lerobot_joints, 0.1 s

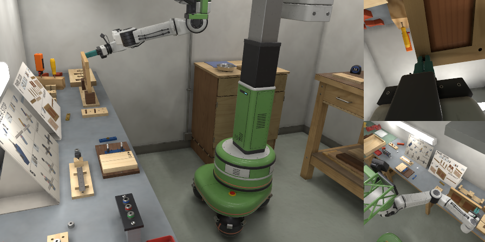R joints 21 74 88 72 0 -93 86, 860 -488 229, 96 0 -27, -1 100 0, 7. Torso joints 503. Base. Camera 1001 1582 622, -33 -86 -38, -94 35 4
{"j1.pos": 21.3, "j2.pos": 73.8, "j3.pos": 88.2, "j4.pos": 72.4, "j5.pos": 0.1, "j6.pos": -93.1, "j7.pos": 85.6, "grip.pos": 7, "t1.pos": 502.9, "forward.pos": 0.0, "left.pos": 0.0, "turn_left.pos": 0.0}

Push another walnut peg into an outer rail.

{"j1.pos": 21.4, "j2.pos": 73.7, "j3.pos": 88.4, "j4.pos": 72.7, "j5.pos": 0.2, "j6.pos": -93.6, "j7.pos": 85.6, "grip.pos": 0, "t1.pos": 502.8, "forward.pos": -0.1, "left.pos": 0.0, "turn_left.pos": 0.0}
